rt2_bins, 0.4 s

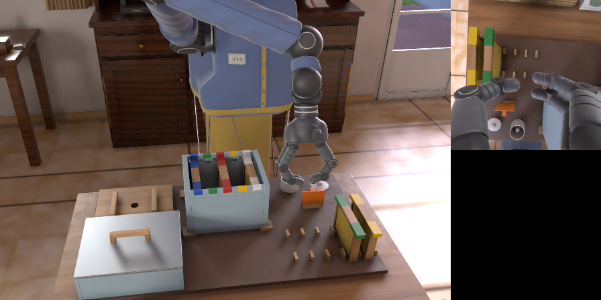R 866 35 190, 33 0 -95, 1 -100 0, 20, tips 0 -22 159, 15 21 161, -15 21 161. Base. Camera 1802 -281 893, -84 9 -53, 11 99 -1

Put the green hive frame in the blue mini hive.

0 157 191 116 127 167 128 221 128 128 128 128 128 128 128 128 128 128 128 128
